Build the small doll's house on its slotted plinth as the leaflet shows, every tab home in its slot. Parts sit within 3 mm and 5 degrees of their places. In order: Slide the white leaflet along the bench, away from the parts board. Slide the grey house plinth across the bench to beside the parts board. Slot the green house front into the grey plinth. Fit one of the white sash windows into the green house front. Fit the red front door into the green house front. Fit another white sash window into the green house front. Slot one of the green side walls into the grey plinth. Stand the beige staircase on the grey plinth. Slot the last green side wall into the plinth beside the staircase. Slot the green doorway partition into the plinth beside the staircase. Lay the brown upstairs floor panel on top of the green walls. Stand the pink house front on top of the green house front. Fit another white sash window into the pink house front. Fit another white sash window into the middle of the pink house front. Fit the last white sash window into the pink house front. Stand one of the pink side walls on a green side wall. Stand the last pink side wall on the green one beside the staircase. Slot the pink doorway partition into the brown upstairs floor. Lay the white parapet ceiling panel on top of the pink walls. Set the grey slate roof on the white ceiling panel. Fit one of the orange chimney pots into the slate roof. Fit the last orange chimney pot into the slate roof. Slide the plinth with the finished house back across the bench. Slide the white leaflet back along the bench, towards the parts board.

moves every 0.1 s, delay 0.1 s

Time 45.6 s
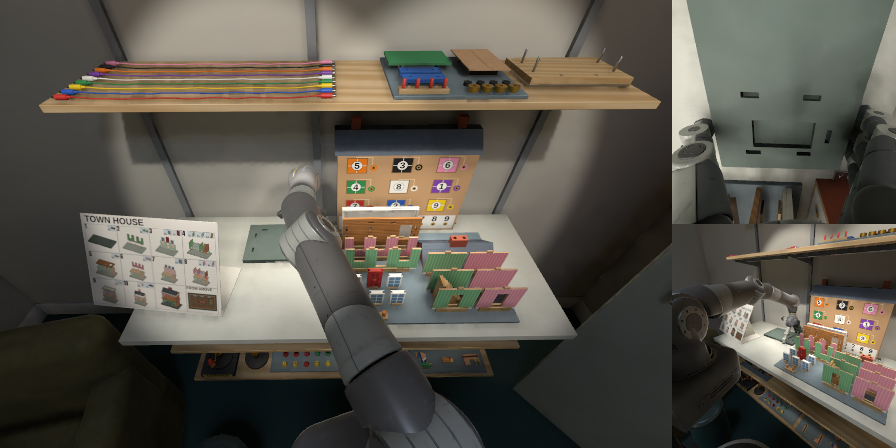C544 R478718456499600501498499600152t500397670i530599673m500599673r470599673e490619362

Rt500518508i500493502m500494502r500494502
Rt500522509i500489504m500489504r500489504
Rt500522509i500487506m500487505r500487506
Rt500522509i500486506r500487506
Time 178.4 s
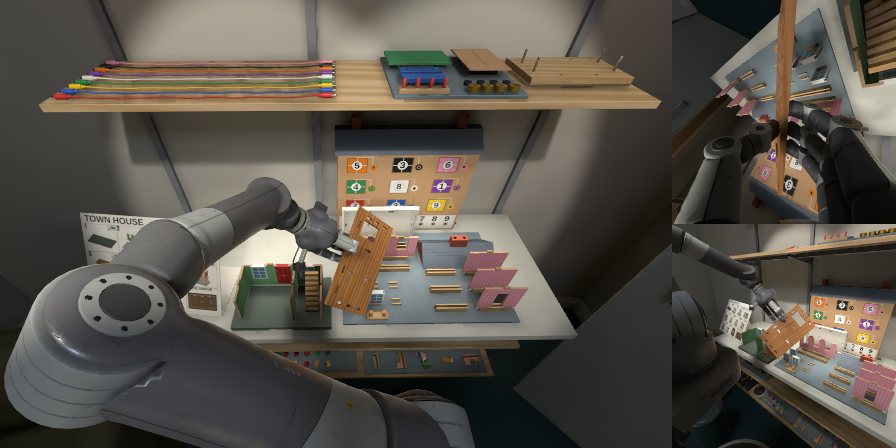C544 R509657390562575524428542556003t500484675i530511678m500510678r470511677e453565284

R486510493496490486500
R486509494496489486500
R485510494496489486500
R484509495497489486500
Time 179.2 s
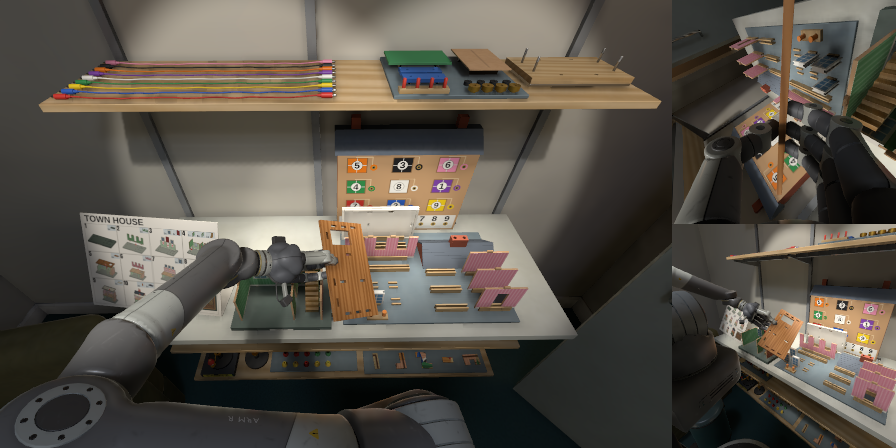C544 R496665386578547542440576526003t500484676i530510677m500510678r470510677e440589268

R479508498498488487500e494531477
R478507498499488487500
R478507498499488486500
R476508497499487487500
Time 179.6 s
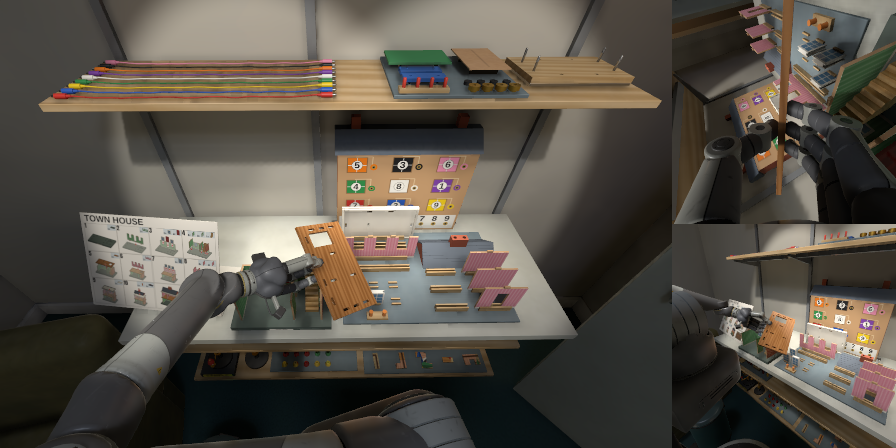C544 R486668385577532555453587514003t500484676i530510677m500510678r470510677e437602259

R475509497500487487500
R475508497500487487500
R474509497500487488500
R474511496500487488500
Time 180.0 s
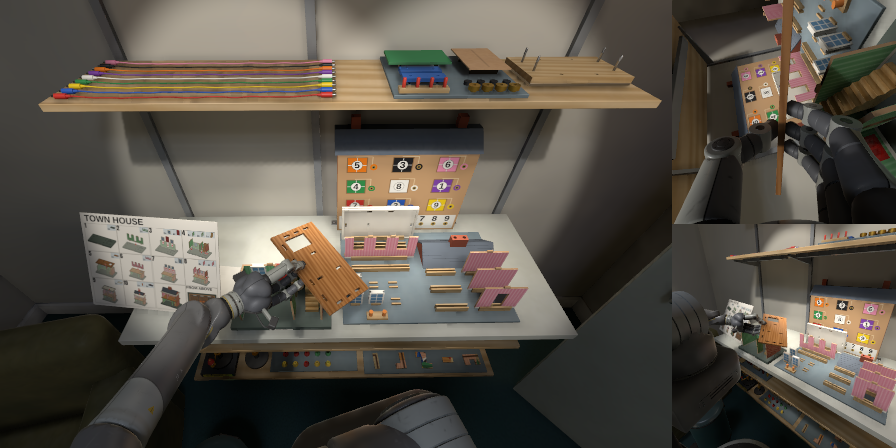C544 R475671385570518569470595505003t500483676i530510677m500510678r470510677e437614249

R474512495500486488500
R474514494500485488500
R475516493501486489500e511533476
R478517493501486490500e513535477
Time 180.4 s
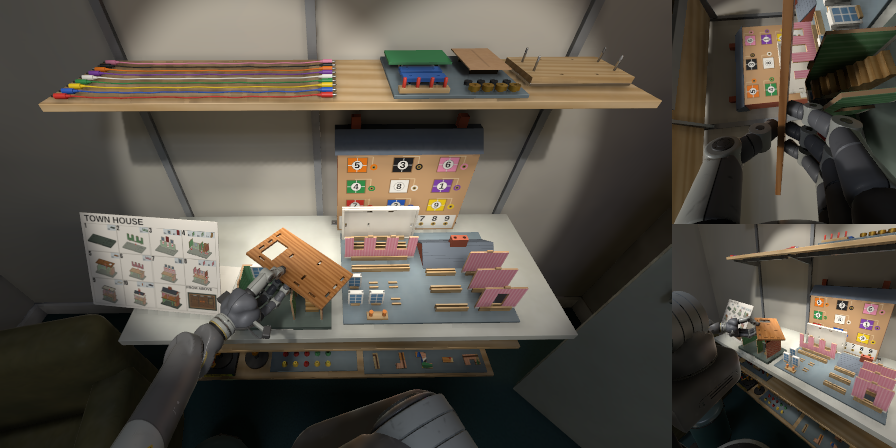C544 R462677383555507583487599500003t500483676i530510677m500510678r470510677e440626240

R481518494501487490500e514532478
R490515496500492494500e509523489
R497512499500497498500e504513497
R500511501t500524488i500490496r500492497
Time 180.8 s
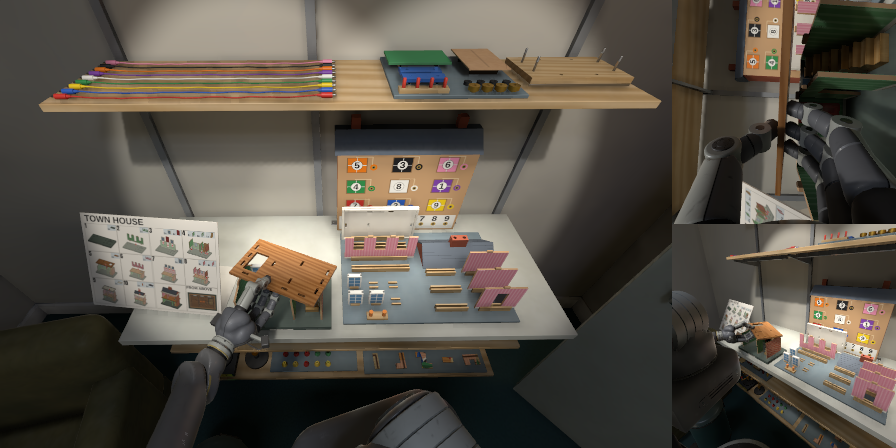C544 R454685380540500591500600500003t500483676i530510677m500510677r470510677e445640232

R501510500
hold
R500501500
R500500500
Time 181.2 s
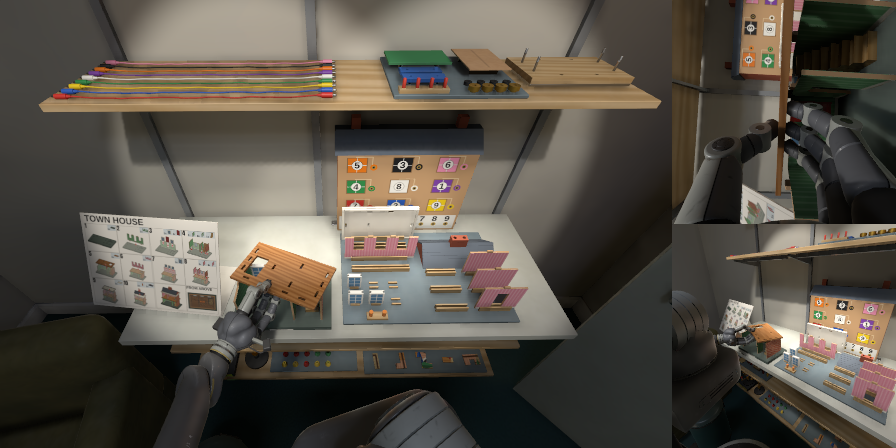C544 R454689380540500592500600500003t500483676i530510677m500510677r470510677e445642232

hold
Rt500518492i500492497m500490496r500494498
Rt500506498i500497499m500496499r500498499
Rt500499500i500501500m500501500r500501500
Rt500498500i500502500m500502500r500502500
Rt500497500i500503500m500503500r500503500
Rt500496500i500504500m500504500r500504500
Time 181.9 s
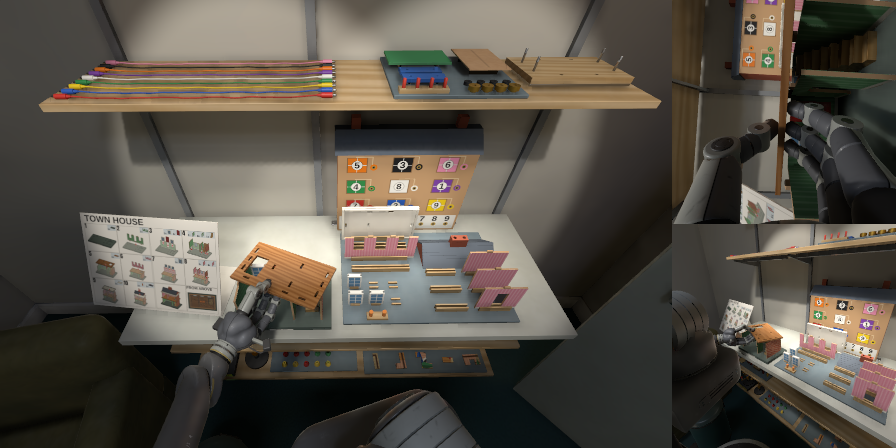C544 R454689380540500592500600500008t500481677i530512678m500512678r470512677e445642232

Rt500492500i500511500m500512500r500510501
Rt500495500i500512500m500513500
Rt500497499i500507500r500507500
Rm500503500r500503500
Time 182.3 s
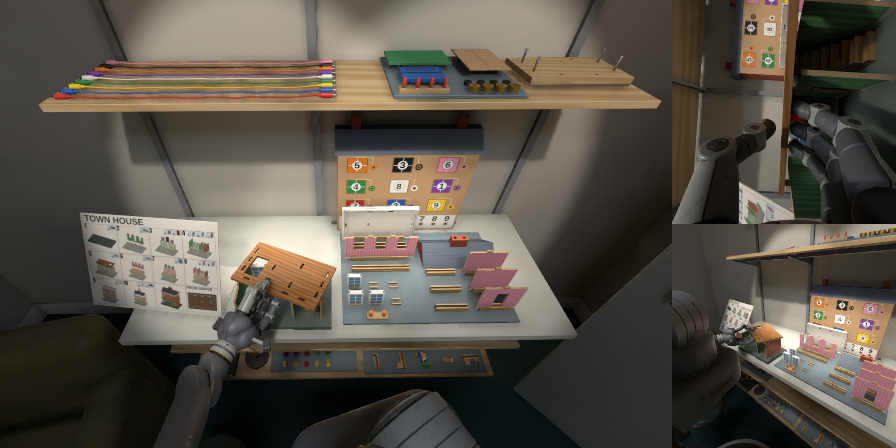C544 R454689381540500592500600500022t500476677i530521678m500521678r470520678e445642232

Rm500499500
Ri500499500
Rm500498500
Re495490506
Re491479510
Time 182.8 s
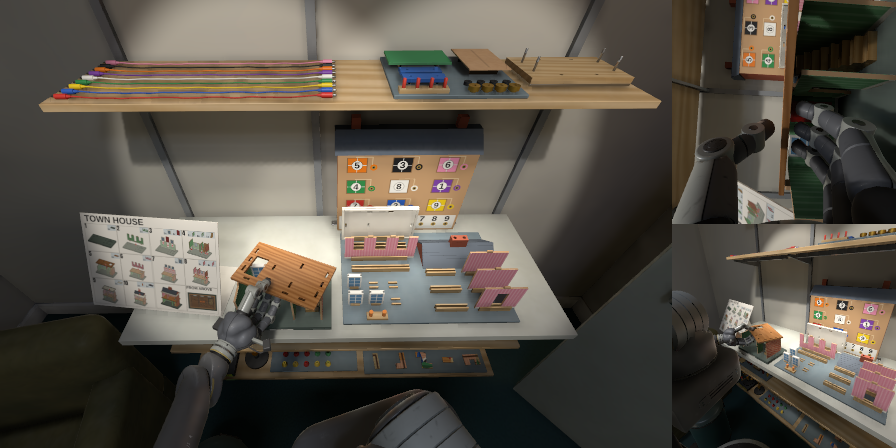C544 R454689381540500592500600500025t500475676i530523678m500524678r470523678e445642232

Re490477514
Re491478514
Re491476516
Re492477516
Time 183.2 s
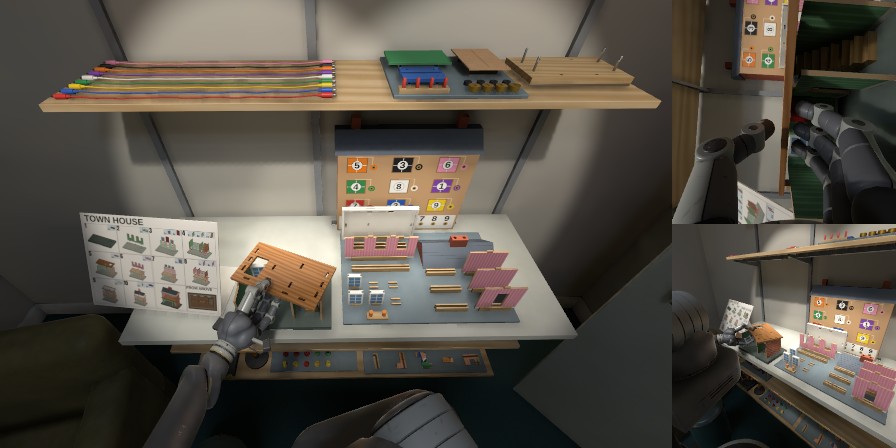C544 R454689380540500592500600500025t500475676i530523678m500523678r470523678e440629239

hold
hold
hold
hold
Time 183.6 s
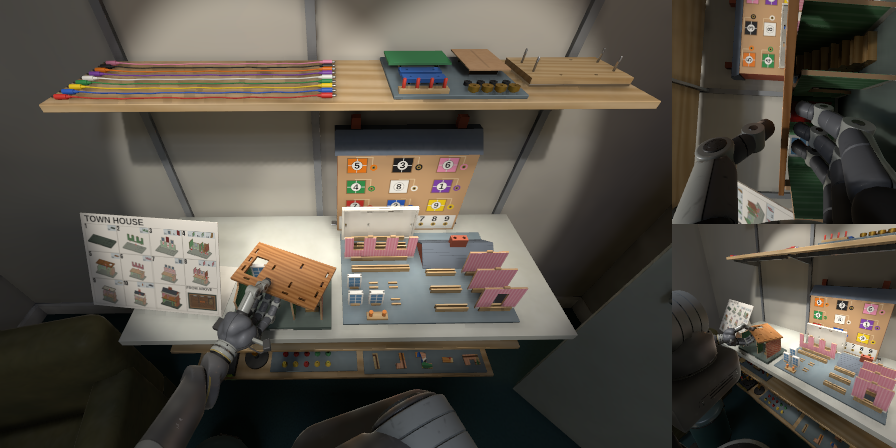C544 R454689381540500592500600500025t500475676i530523678m500523678r470523678e439627242

hold
R500500498
R497500492
R493500485
R491500479
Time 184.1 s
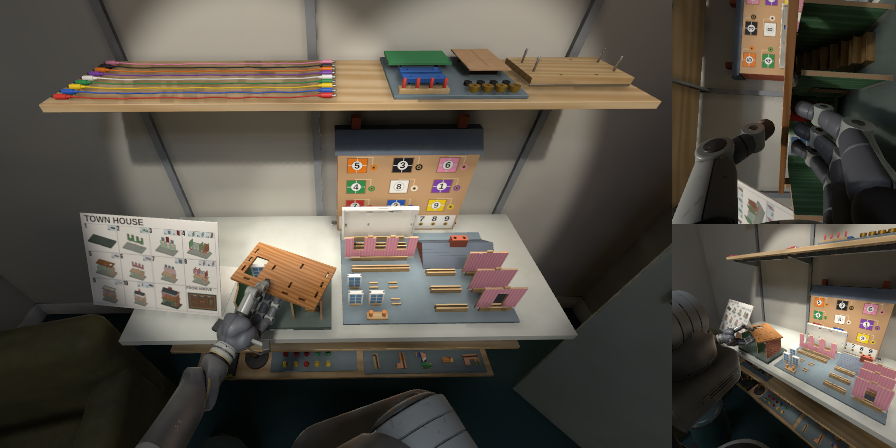C544 R453689378540500592500600500025t500475676i530523678m500523678r470523678e440625239

R493499480499502500500t500494500i500506500m500506500r500507500
R503497491494507498500t500485500i500515500m500514500r500515500
R513497501490512496500t500478500i500521500m500521500r500521500e485429568
R517497505489513496500t500473500i500524500m500524500r500524500e487420592
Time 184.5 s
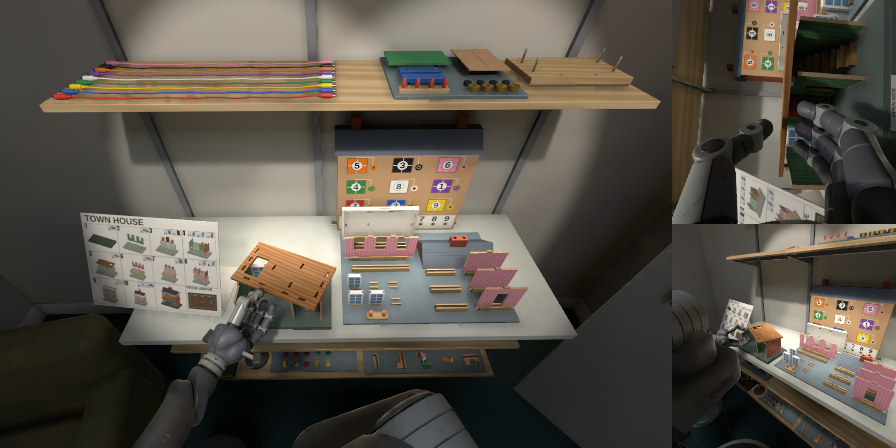C544 R451688372544503590501600496035t500470676i530528678m500528678r470528678e440620239

R515494505488514497500t500471500i500527500m500527500r500528500e497440572
R517494502487514498500t500471500i500528500m500528500r500528500e504464542
R517496498486513498500t500470500i500529500m500529500r500529500
R516497498486512499500t500471499i500523500m500523500r500523500
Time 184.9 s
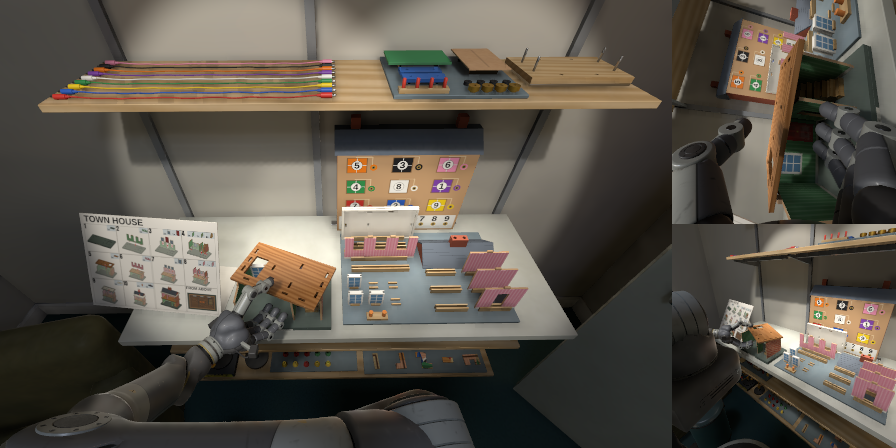C544 R460687372563518576504597474105t500435677i530564679m500564679r470564679e439592270

R516497498486511500500t500480500i500518500m500518500r500517500
R516498496485510501500r500509500
R515498495485510502500t500496501i500508500m500508500r500508500
R513498496485510503500t500497500i500505499m500505499r500505499
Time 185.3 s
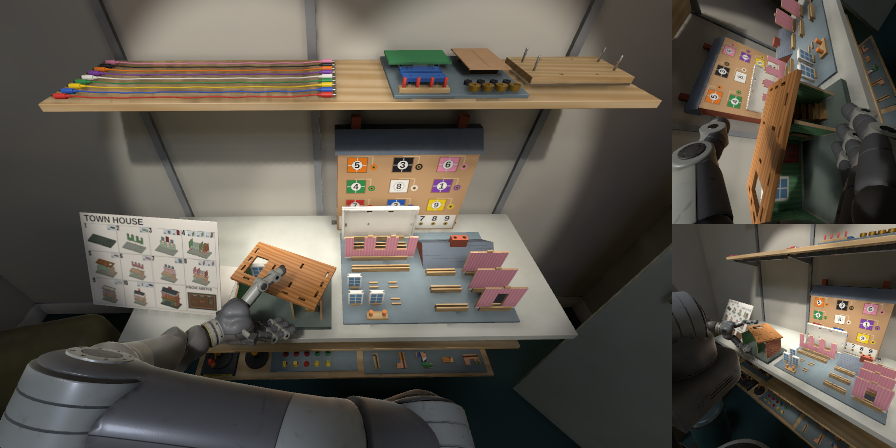C544 R466686370573531561499590455150t500412676i530586679m500586679r470585679e442583279

R512498495485509504500t500496499
R511498495485508505500
R510498496485507506500
R508497497485506507500
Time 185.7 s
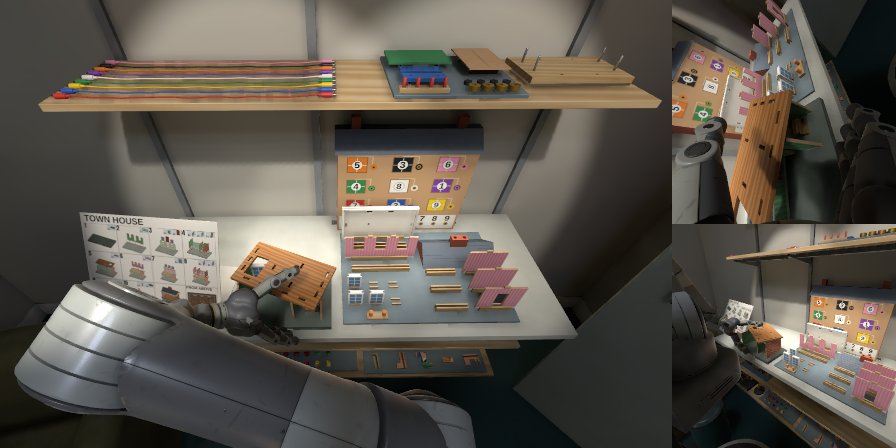C544 R472686367578550539485574435152t500408676i530591678m500591678r470590678e451570293

R506497497485506508500
R504496498485505509500
R502496499486504510500
R500495500487504512500
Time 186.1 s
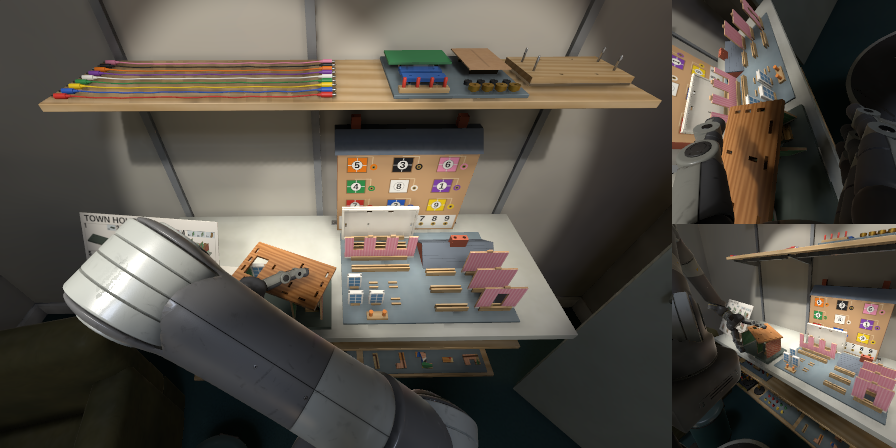C544 R474685366573564522473557423152t500407676i530591678m500591678r470590678e459563301

R498495503487503513500
R497494506488502514500
R495493507490501515500
R494493510491500515500
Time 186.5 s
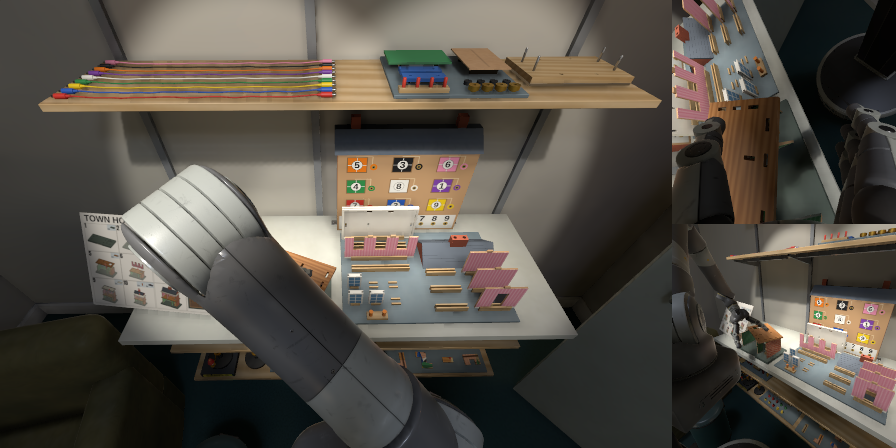C544 R473683366560580505461535415152t500407676i530591678m500591678r470590678e471554309

R493493513492499516500
R491493517494499517500
R492492521496499518500
R492493526498498518500
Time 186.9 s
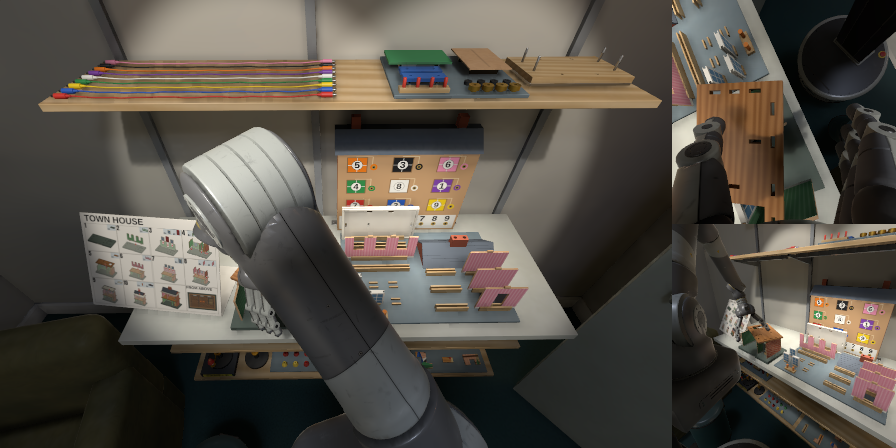C544 R469680372539592496456514411152t500407676i530591678m500591678r470590678e483549315

R493495531500497518500e521495513
R494499535502497517500
R496501537503497516500
R499502531504498513500
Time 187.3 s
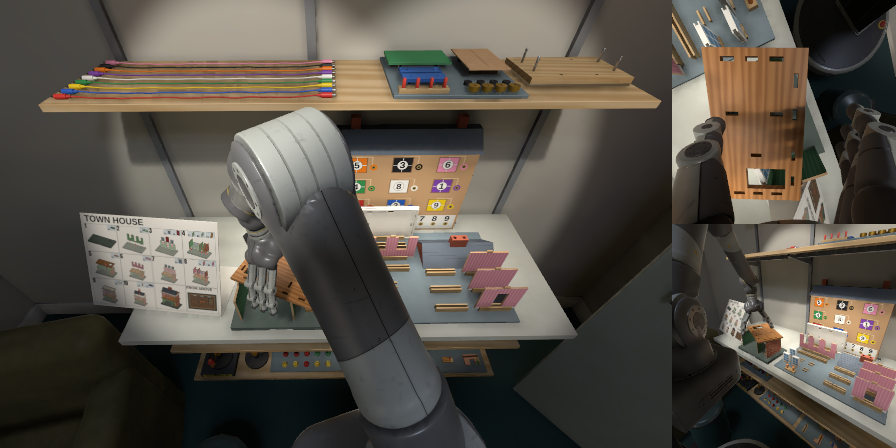C544 R465678387511599496458501409152t500407676i530591678m500591678r470590678e495547324

R501502522504499508500
R500502510502499504500
hold
hold
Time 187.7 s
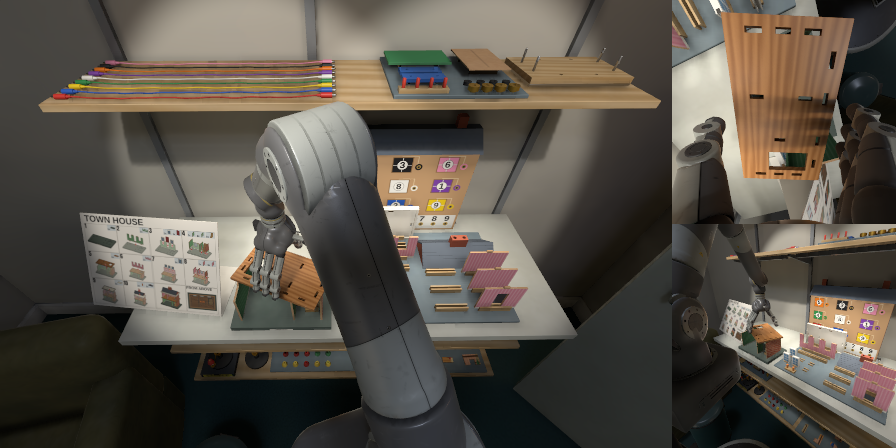C544 R465679395500600500460500408152t500407676i530591678m500591678r470590678e498547327

hold
hold
R500500500
hold
hold
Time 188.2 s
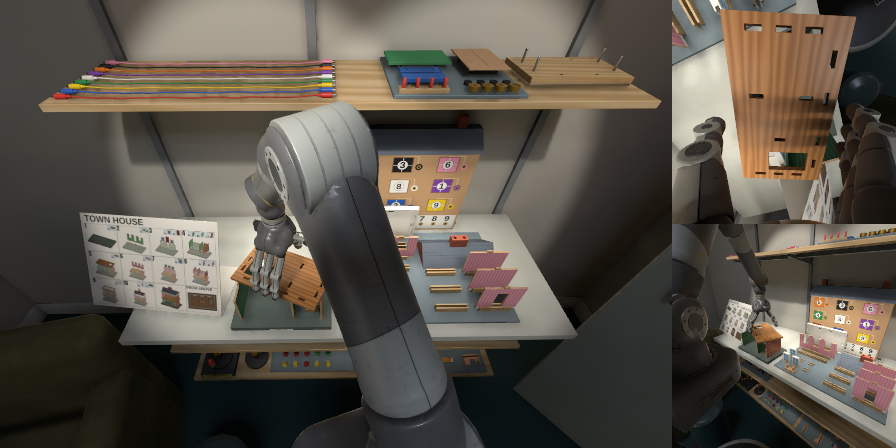C544 R465679395500600500460500408152t500407676i530591678m500591678r470590678e498547327

hold
R500507500
R499515500500499500500
R499518500
R500515500
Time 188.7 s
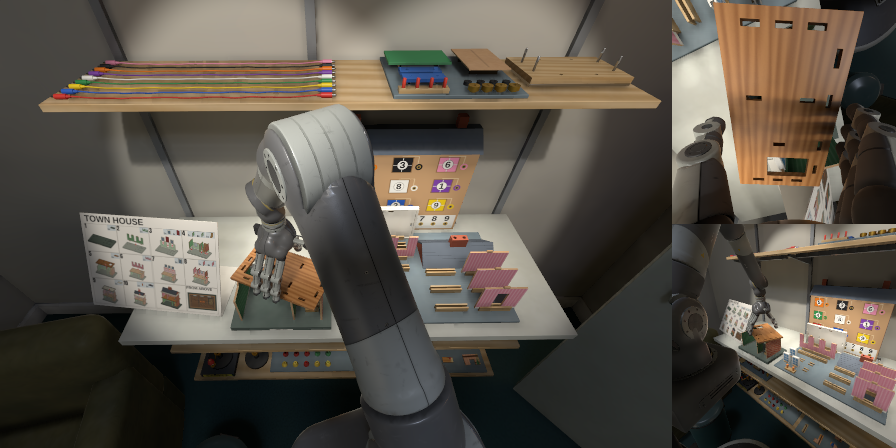C544 R464684395500600500461500408152t500407676i530591678m500591678r470590678e498549328

R501508500
R501502500500500500500
hold
R500500500t500505500i500495500m500495500r500495500
Ri500494500m500494500r500494500
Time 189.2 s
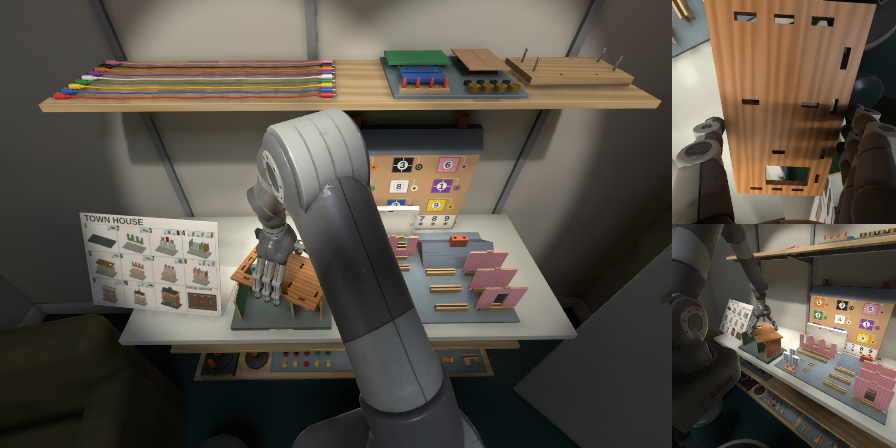C544 R465687395500600500461500408152t500407676i530591678m500590678r470590678e497551330

Rt500505500i500494500m500495500r500495500
Rt500500501i500499500m500499500r500499500
Rt500510504i500496502m500495502r500495502
Rt500521506i500491503m500490503r500490503
Rt500529507i500486504m500486504r500486504
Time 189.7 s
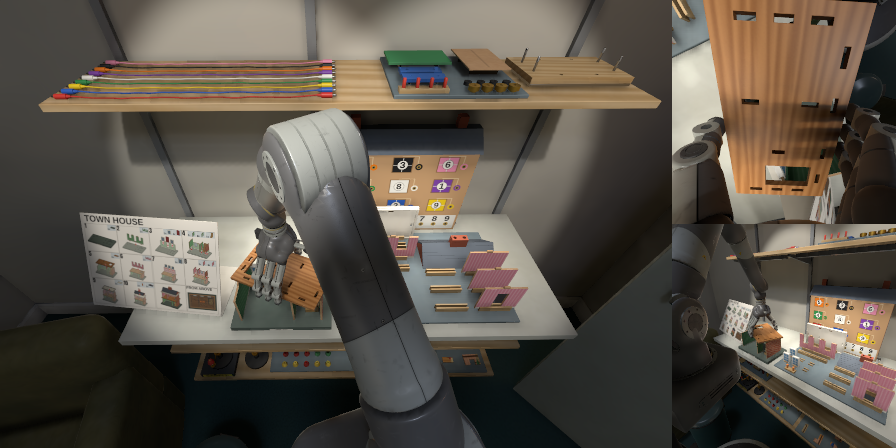C544 R464687395500600500461500408151t500411676i530585678m500585678r470585678e497551330

Ri500486504r500486504
Rt500527506i500485504m500485504r500485504
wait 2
R502494496
R505489491
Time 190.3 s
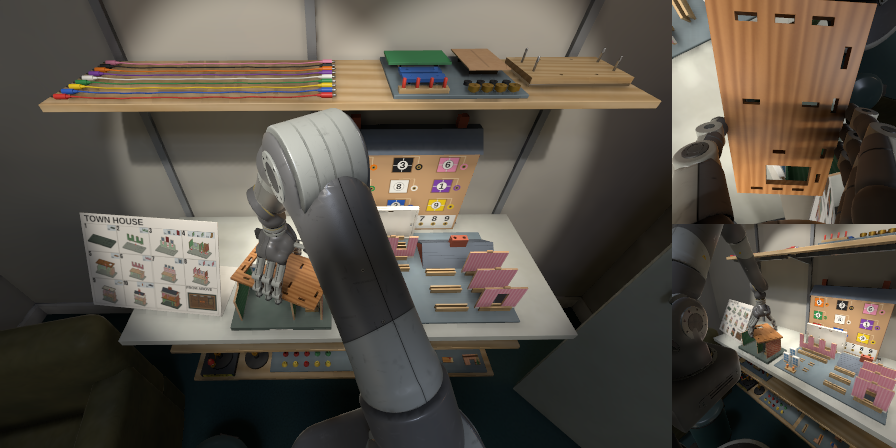C544 R465686395500600500461500408149t500413677i530585678m500585678r470585678e497551330

R509490483
R513495475
R515497472
R515497473
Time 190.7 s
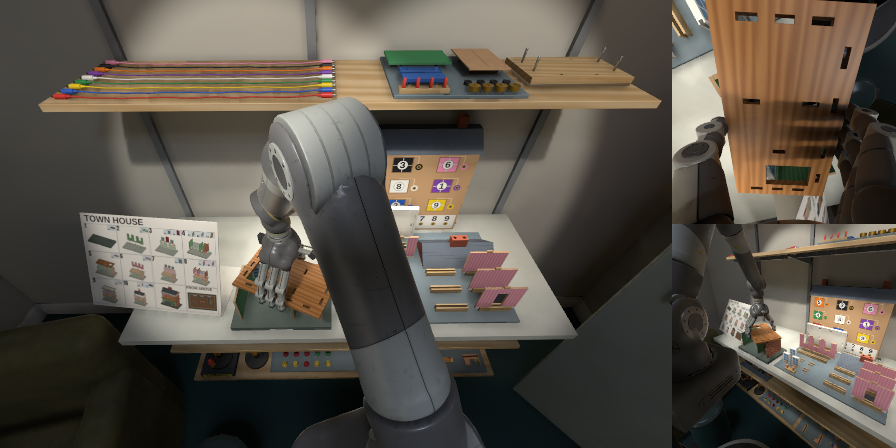C544 R470683385500600500461500408149t500413677i530585678m500585678r470585678e501544323

R513498476
R510499481500501500500
R506499489500507500500e499496491
R502499496499515500500
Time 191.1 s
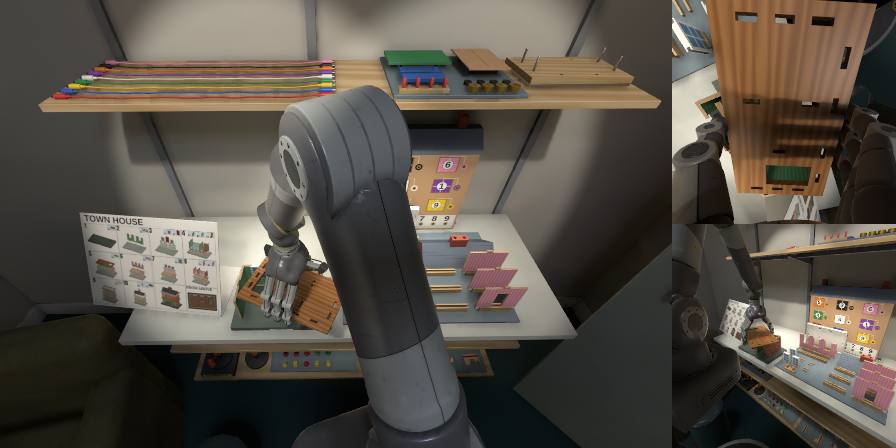C544 R474683377500600501459501409149t500413677i530585678m500585678r470585678e504540318

R499499500499524500500
R500499501499531499500
R500499500500536499500
R500499500500539500500
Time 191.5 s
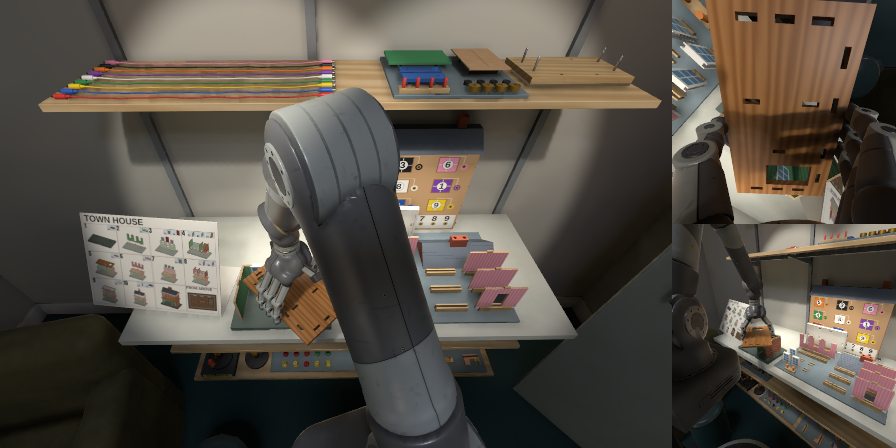C544 R474683376500600500426500433149t500413677i530585678m500585678r470585678e501540316

R500499500500540500500
R500499500500541500500e486502492
R500500499500541500500
R500500499500540500500
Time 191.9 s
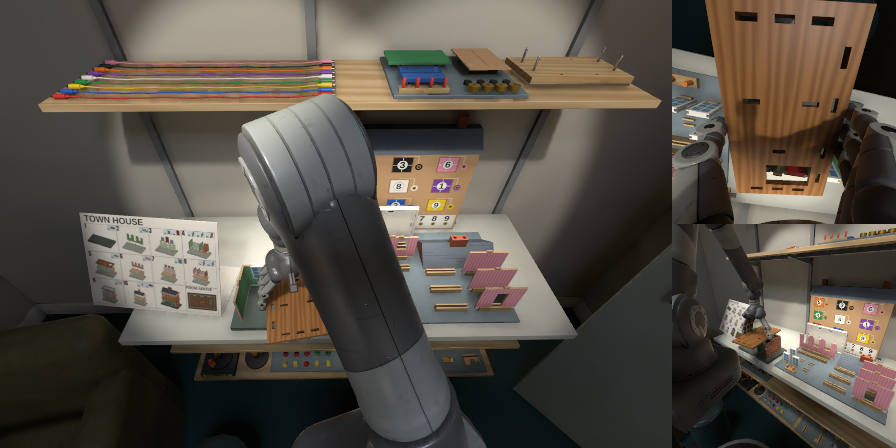C544 R474683376500600500400500491149t500413677i530585678m500585678r470585678e496541314

R501499500500541500500
R500499500500541500500
R500499500500540500500
R500499500500540500500e484504491
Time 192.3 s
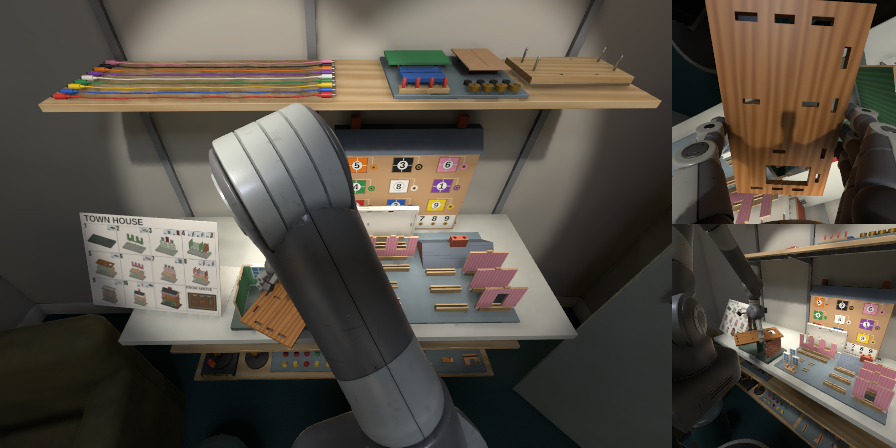C544 R474683376500600500415500553149t500413677i530585678m500585678r470585678e491542311

R500499500500541500500
R500500500500541500500
R500499500500537500500
R500499500500533500500
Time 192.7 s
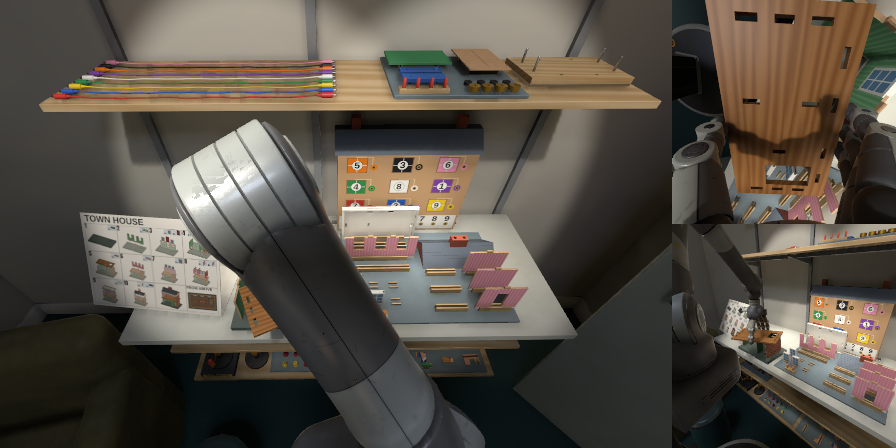C544 R475683377500600500464500593149t500413677i530585678m500585678r470585678e484544307

R500499500500525500500
R500499500500517500500
R501499500500509500500
hold
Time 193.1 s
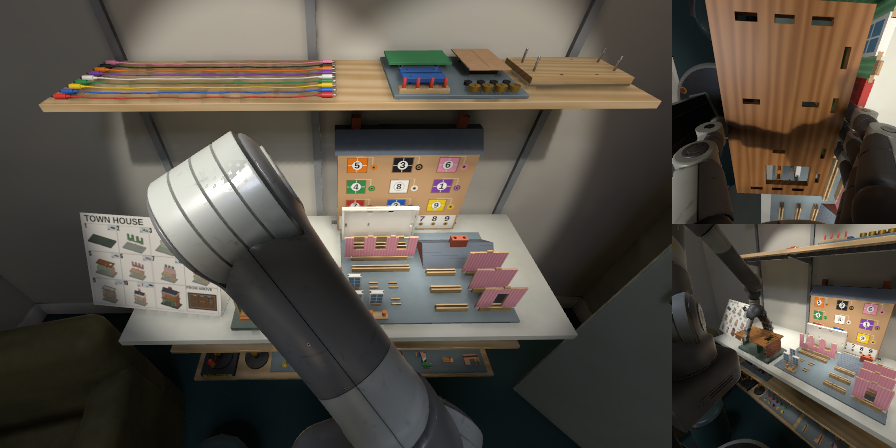C544 R474683377500600500498500600149t500413677i530585678m500585678r470585678e480545305

R500500500500500500500
hold
hold
hold
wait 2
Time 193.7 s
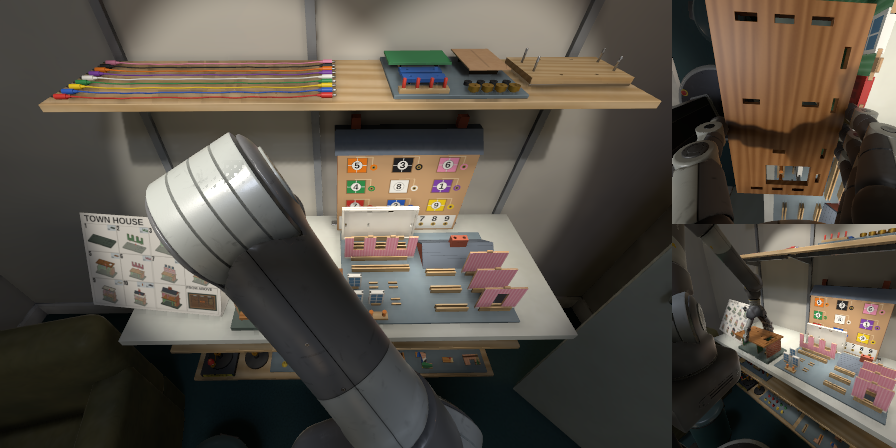C544 R474683377500600500499500600149t500413677i530585678m500585678r470585678e480546305

R500499499500501500500
R500499500
R495500506
R490501512499500500500t500526506m500485504r500484504
R486502516498500500500
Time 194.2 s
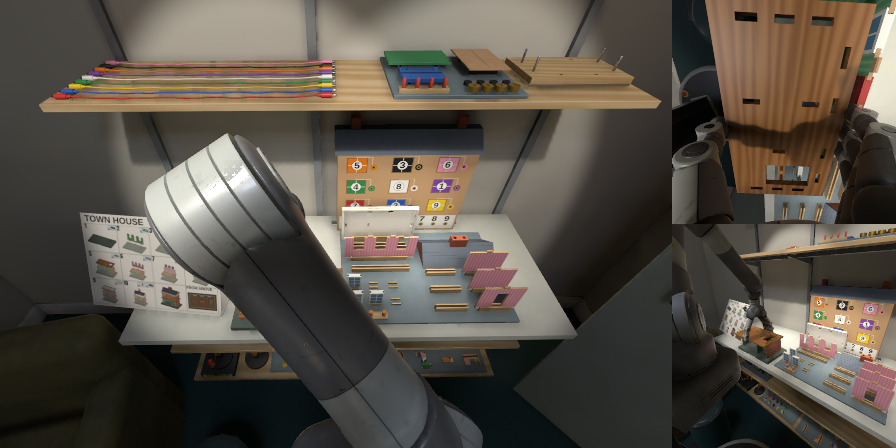C544 R473683378500600500500500600149t500413677i530585678m500585678r470585678e479546306

R485502517498500500500
R486501517498500501500e489514511
R486501517e490514511
R487502516499500500500
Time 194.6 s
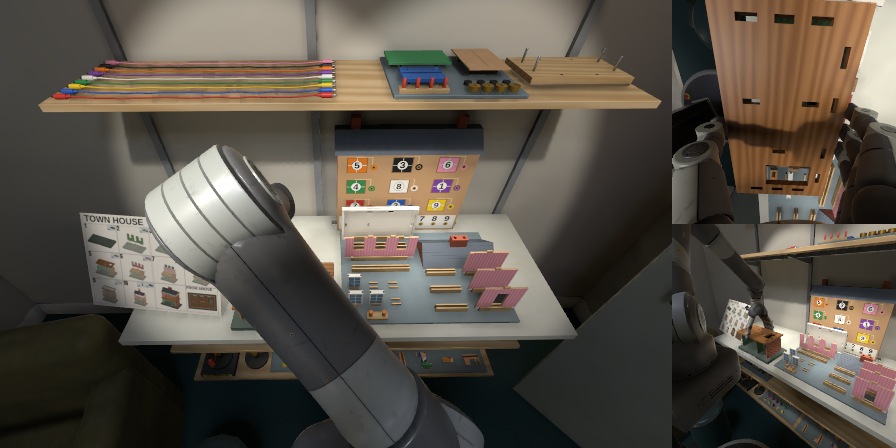C544 R466684386500600496500504600149t500413677i530585678m500585678r470585678e473554312

R489502513499500500500
R493503508
R497505503
R499504501
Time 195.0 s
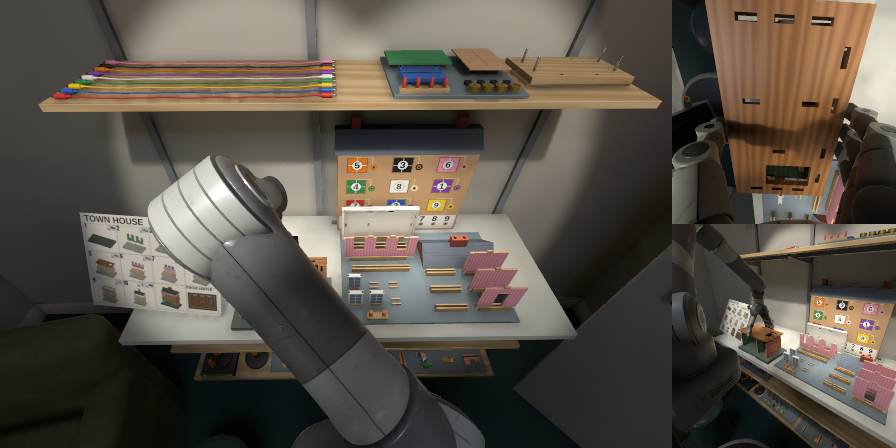C544 R462686390500600495500505600149t500413677i530585678m500585678r470585678e471557315

R500502500503500500500
R500502499504501500500
R500502499503501501500
R501501499
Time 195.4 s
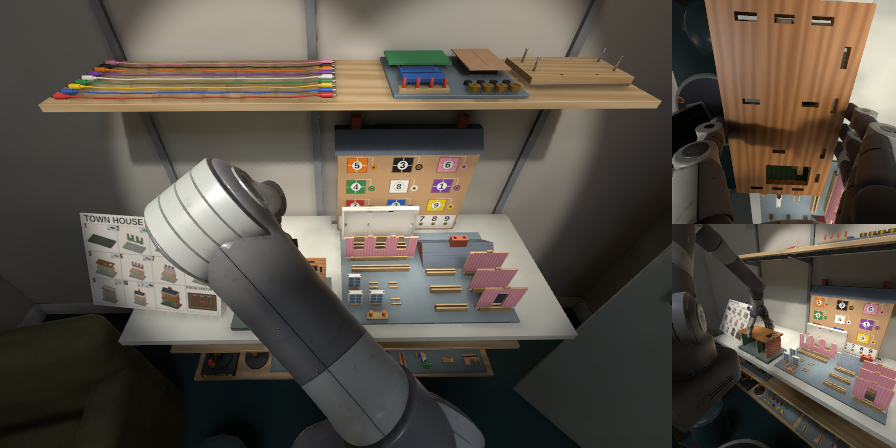C544 R462687391500600499500501600149t500413677i530585678m500585678r470585678e471557314

R501501499501500500500
hold
hold
R500502500
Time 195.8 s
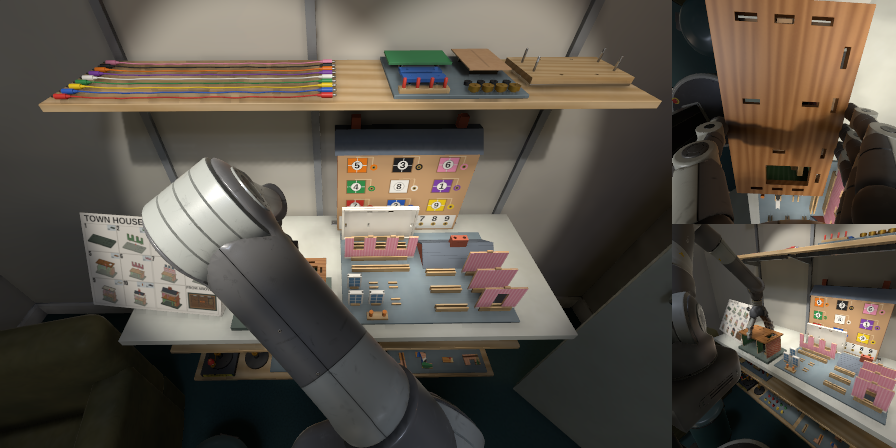C544 R462688391500600500500500600149t500413677i530585678m500585678r470585678e471557314

R500504500
R500503500
hold
hold
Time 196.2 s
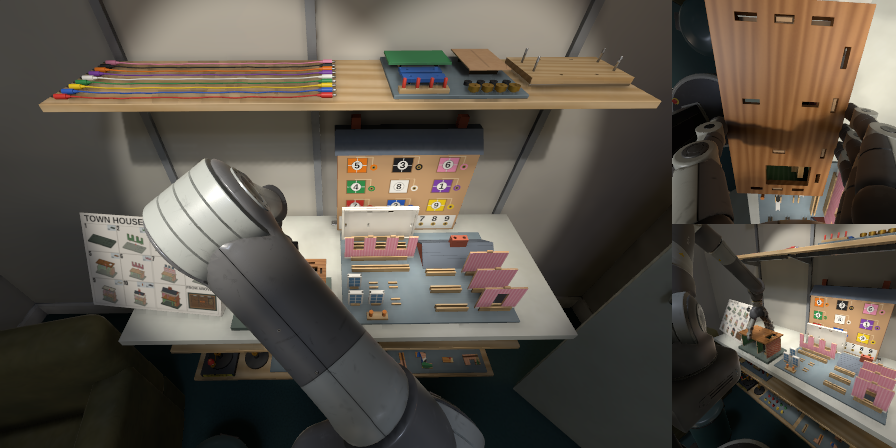C544 R462689391500600500500500600149t500412677i530585678m500585678r470585678e470557314

Rt500513503i500493502m500492502r500492502
R500498500t500499500i500500501m500500501r500500501
R500489499t500499500i500502500m500502500r500502500
R500479499500501500500t500498500i500503500m500503500r500503500
R501476499t500498501i500503500m500503500r500503500
R501481500t500497500i500503500m500503500r500503500
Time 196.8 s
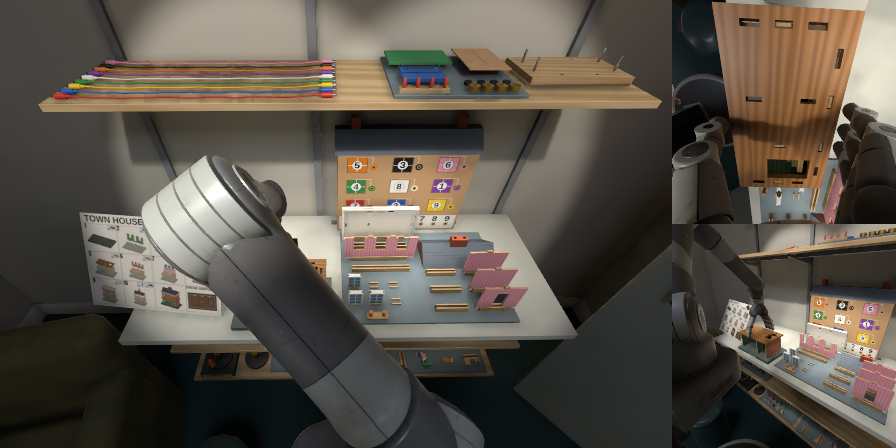C544 R462684391500600500500500600152t500411676i530587678m500587678r470587678e472555312

R500489501i500502500m500502500r500502500
hold
hold
hold
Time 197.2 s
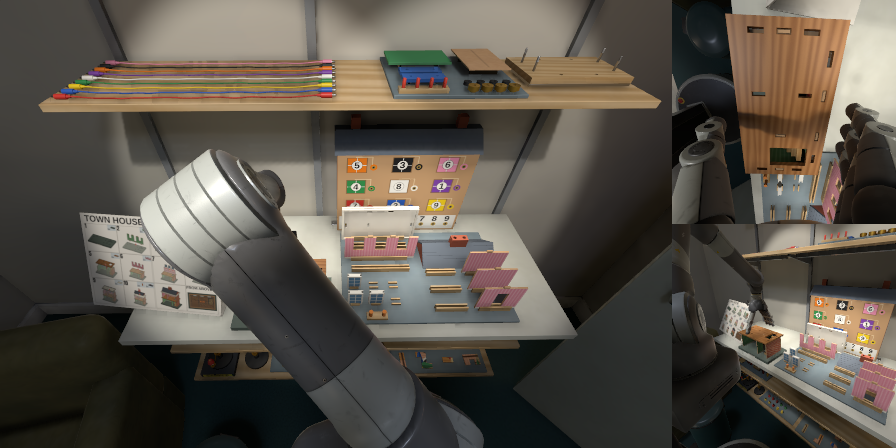C544 R462679391500600500501500600152t500408676i530590678m500590678r470590678e474553310

Ri500502499r500502499
Ri500511495r500511495
Ri500523487r500521489
Ri500521488r500523487
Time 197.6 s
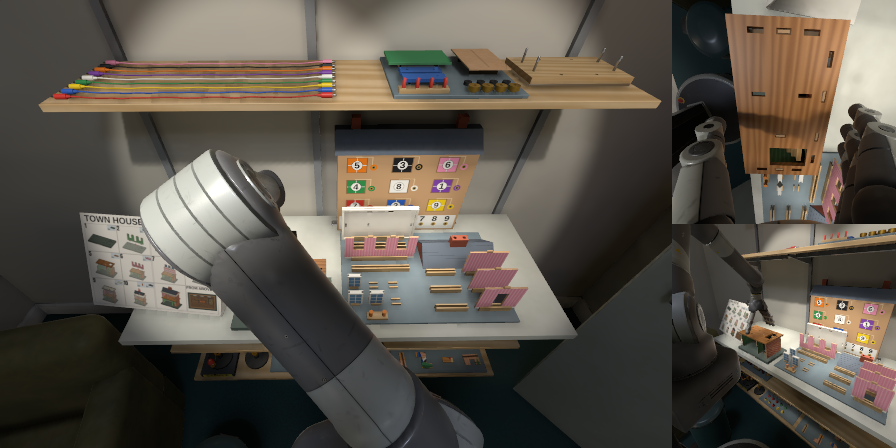C544 R462679391500600500501500600152t500408676i530596676m500590678r470596675e474553311

Ri500516490r500523485
Ri500513490r500516488
Ri500511491
Ri500509493
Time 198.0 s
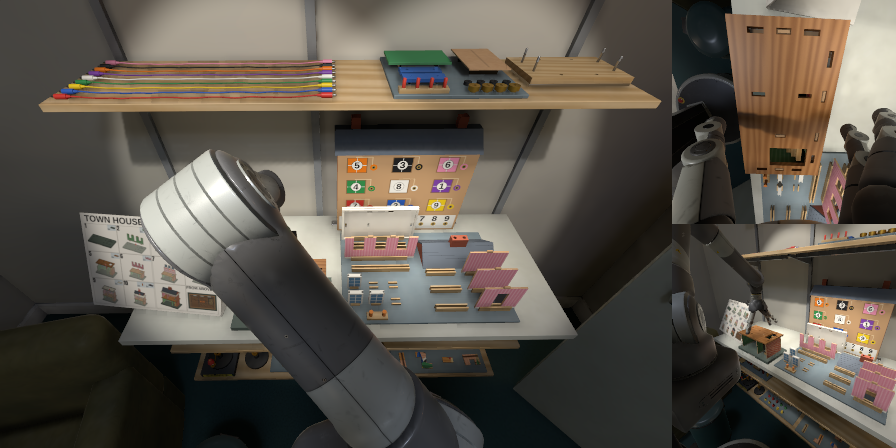C544 R462679391500600500501500600152t500407676i530620660m500590678r470622659e474553311

Ri500504497r500504496
R503500502499503500500t500508500i500502499m500492500r500503497
R507500505497508500500t500511500m500488500
R511500508496512499500t500510499m500489500
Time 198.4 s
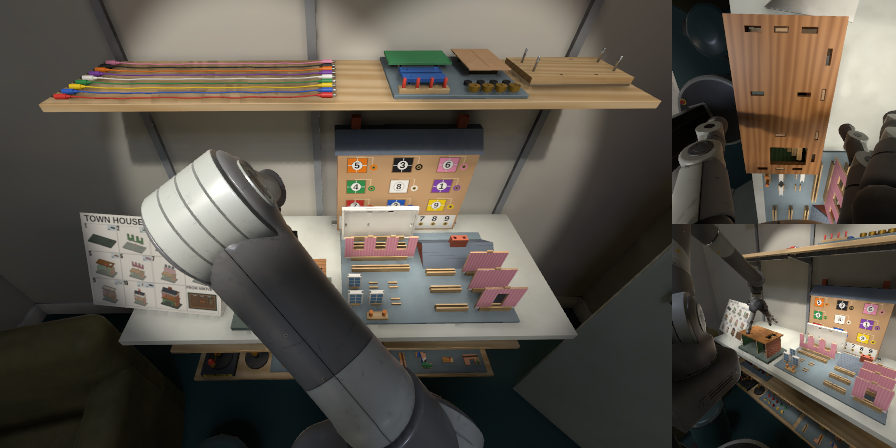C544 R463679392500600498507502600145t500415677i530625657m500583679r470621660e473554312

R513500509495514499500t500508499m500490500
R512499509495515500500t500507499m500489500r500504496
R513500509495515500500t500507499m500489499
R513500509495515500500t500507499m500490499
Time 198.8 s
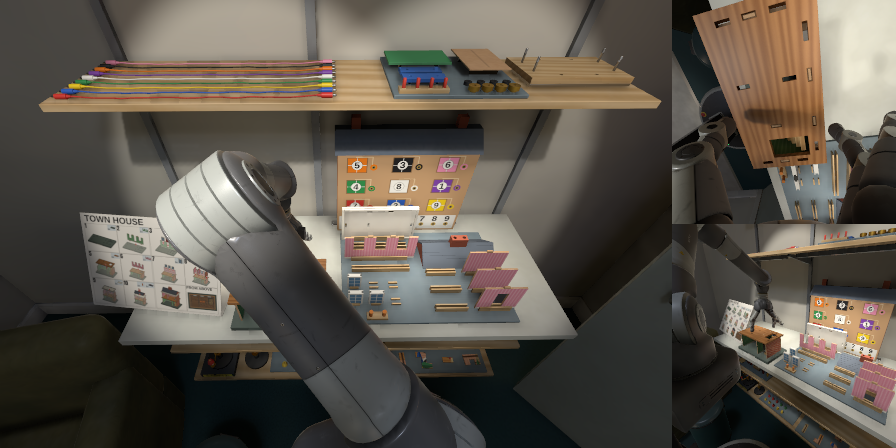C544 R468678395500600492526508596125t500423676i530625657m500571679r470620661e473557316

R513500509495515499500t500507500m500489500
R513500509495514499500t500507500m500488500e499511513
R513500509496514500500t500508500m500487500e500511513
R513501509496515500500t500509500m500488500
